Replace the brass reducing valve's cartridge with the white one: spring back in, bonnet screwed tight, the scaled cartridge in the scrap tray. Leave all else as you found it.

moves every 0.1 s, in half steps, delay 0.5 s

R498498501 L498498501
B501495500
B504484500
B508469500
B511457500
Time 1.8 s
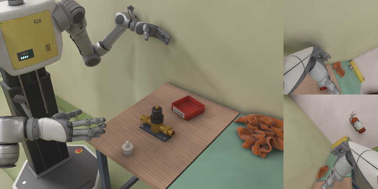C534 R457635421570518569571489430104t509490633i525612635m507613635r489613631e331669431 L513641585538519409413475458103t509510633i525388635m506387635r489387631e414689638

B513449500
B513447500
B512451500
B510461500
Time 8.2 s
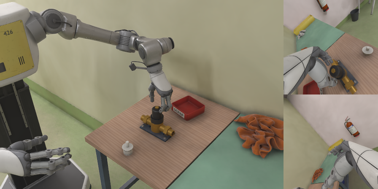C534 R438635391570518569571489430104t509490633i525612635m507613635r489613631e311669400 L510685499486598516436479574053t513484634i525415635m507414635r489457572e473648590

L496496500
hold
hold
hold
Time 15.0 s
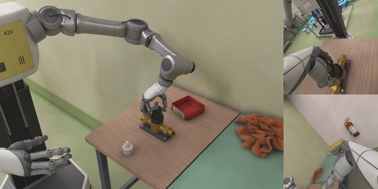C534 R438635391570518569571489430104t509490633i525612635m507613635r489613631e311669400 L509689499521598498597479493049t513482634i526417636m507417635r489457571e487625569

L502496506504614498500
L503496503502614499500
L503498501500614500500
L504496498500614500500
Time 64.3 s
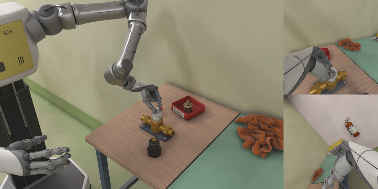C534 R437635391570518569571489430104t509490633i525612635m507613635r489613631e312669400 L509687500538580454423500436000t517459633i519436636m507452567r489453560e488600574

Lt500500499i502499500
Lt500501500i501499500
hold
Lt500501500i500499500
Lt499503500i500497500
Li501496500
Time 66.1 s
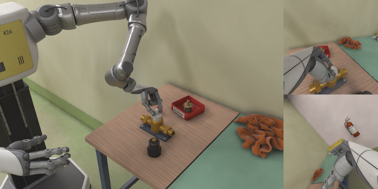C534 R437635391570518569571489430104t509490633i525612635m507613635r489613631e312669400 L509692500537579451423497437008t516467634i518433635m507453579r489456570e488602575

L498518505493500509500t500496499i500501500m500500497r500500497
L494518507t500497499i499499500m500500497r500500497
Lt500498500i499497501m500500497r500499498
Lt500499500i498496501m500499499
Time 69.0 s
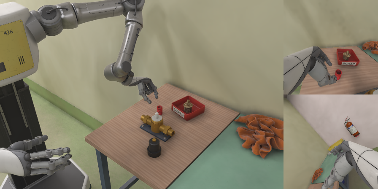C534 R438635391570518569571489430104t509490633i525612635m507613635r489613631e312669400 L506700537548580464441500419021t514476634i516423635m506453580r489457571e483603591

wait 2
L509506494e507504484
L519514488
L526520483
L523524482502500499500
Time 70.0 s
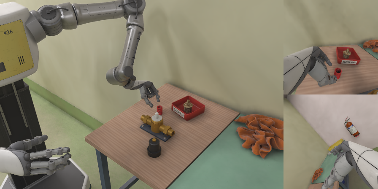C534 R438635391570518569571489430104t509490633i525612635m507613635r489613631e312669400 L509704535548580464441500419021t514476634i516423635m506453580r489457571e484604588

hold
hold
hold
hold
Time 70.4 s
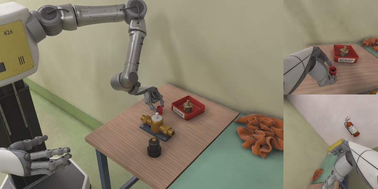C534 R438635391570518569571489430104t509490633i525612635m507613635r489613631e312669400 L513709532549580465441500419021t514476634i516423635m506453580r489457571e485608584

hold
Lt500497500i500502500
L496498500t501496500i500504500
hold
Lt501497500i500504500
Lt501497500i500504500
Li500504500
Lt501497500i500504500
Li500504499
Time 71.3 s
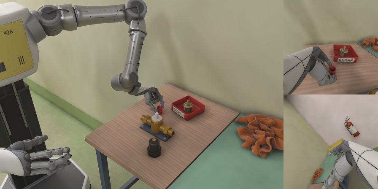C534 R438635391570518569571489430104t509490633i525612635m507613635r489613631e311669400 L513709532549580465441500419016t515472634i516426635m506453580r489457571e486608584

Lt501489498i502511497m500500498r500500498
Lt502482495i503518494m500500496r500500497
L498490501t502480494i503519494r500500497
L498474501t502480494i502520494m500500497r500500497
L498450501t502480494m500500497r500500497
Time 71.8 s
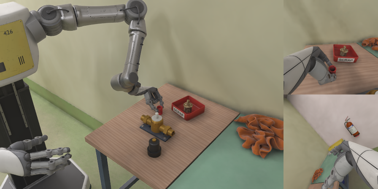C534 R438635391570518569571489430104t509490633i525612635m507613635r489613631e312669400 L513709532549580465441500419012t515470634i517429635m506453580r489457571e485608584

L498426501t501480494m500500497r500500497
L497412493500502500500t502481494i503519494m500500497r500500497
L496406480500504500500t502483495i503516495m500500497r500499497
L495412465500508500500t501485496i502514496m500500497r500499497
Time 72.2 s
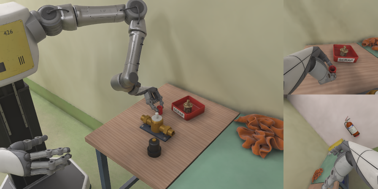C534 R438635391570518569571489430104t509490633i525612635m507613635r489613631e312669400 L513707532549580465441500419010t516468634i517431635m507453576r489456568e485606585

L492428449500512500500t501486496i502513496m500500497r500499497
L492450432500516500500t501487496i502512496m500499497r500499498e509486470
L489472416499520498500t501488497i502511497e519500456
L490488411499522498500t501488497m500499499r500498499e521510446
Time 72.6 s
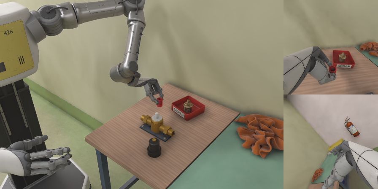C534 R438635391570518569571489431104t509490633i525612635m507613635r489613631e311669400 L513692531548580464440500420010t515468634i517431635m507453572r489456564e483596591

L489500414500522500500t501484495i501515495
L490508433498516501500t501483495i502517495m500499500
L492516460497510499500t501482495
L493514483t502482495i503517495
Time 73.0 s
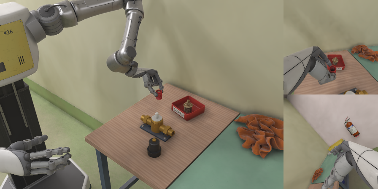C534 R438635391570518569571489430104t509490633i525612635m507613635r489613631e312669400 L512678518544580460433500426011t515469634i517431635m507453569r489455561e484592587

L496506495500502500500t501483495
Lt501484496i502516495
Lt501486496i502515495
Lt501486496i502514496
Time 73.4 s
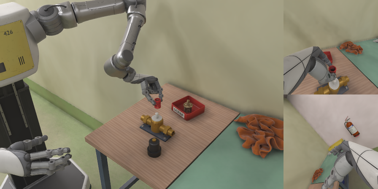C534 R438635391570518569571489430104t509490633i525612635m507613635r489613631e311669400 L510679502539580454424500435011t515468634i517431635m507452568r489453560e487595577

L499504503t501488497i502513497
L497514503497502499500t501488497i502512497
L496524502t501488497
L496530502t501490497i501511497
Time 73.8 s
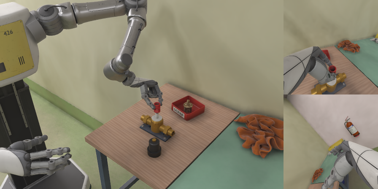C534 R438635391570518569571489430104t509490633i525612635m507613635r489613631e311669400 L509681500538580454423500437011t515468634i517430635m507451568r489453560e488596576

L498528501t500491498i500509498
L496522502t500492498i500508498
L496514502t501493498
L498504501t500494499i501507498m500500501r500501501
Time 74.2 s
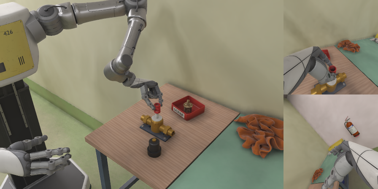C534 R438635391570518569571489430104t509490633i525612635m507613635r489613631e311669400 L509684501538579453422500437011t515468634i517430636m507451568r489453560e488598576

Lt500494499i501506498m500501502
Lt500492498i501507498r500501502
Lt500490498i501509498m500500501r500500501
L498498501499498498500t500495499i500505499
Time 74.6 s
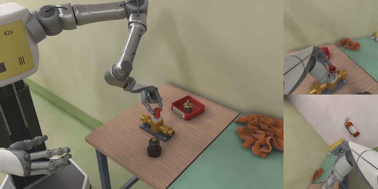C534 R438635391570518569571489430104t509490633i525612635m507613635r489613631e311669400 L509689501538579452422500437012t515469634i516430636m507451568r489453560e488601575

L496498502499496498500t500501500i500501500m500499499r500500499
Li500500499
L497498499t500501500i500499500
L498488501t500501500i500499500
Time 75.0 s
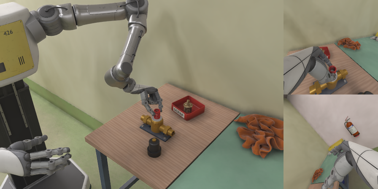C534 R438635391570518569571489430104t509490633i525612635m507613635r489613631e311669400 L509690500538579453422500437011t515469634i516430635m507452569r489454562e488601574

L498472501t500502500i500499500
L497456497t499505500i500496500m500501501
L497446493i500495500m500500502r500501505
L496452484m500503505r500501506
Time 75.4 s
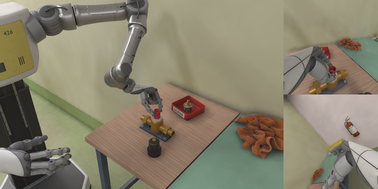C534 R438635391570518569571489430104t509490633i525612635m507613635r489613631e311669400 L509690501539579453423500436014t515471634i516429635m507451569r489454561e488602574

L496466474m500500506r500501506
L496480476m500500507r500501505
Lm500500507r500501504
L497498499500500500500m500501504r500501503
